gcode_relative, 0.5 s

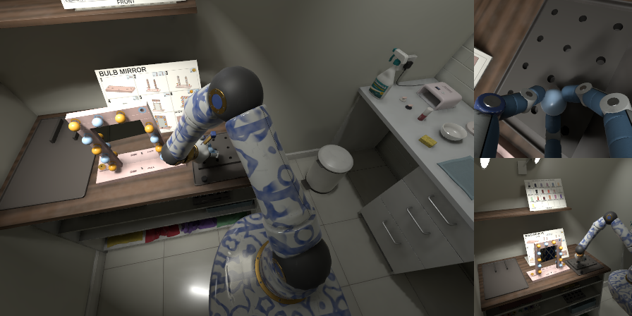R 534 164 75, 54 -39 -74, -82 -5 -57, 23, tips 0 -18 146, 17 10 146, -18 11 146. Base. Head -10 55. Camera 11 139 755, 56 -10 -82, -17 -99 0

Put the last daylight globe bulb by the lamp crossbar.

G91 G1 X-17.6 Y69.9 Z50.0 A-23.2 B-10.2 C21.4 S8.6
M100 (middle) 0.0 -1.1 0.0
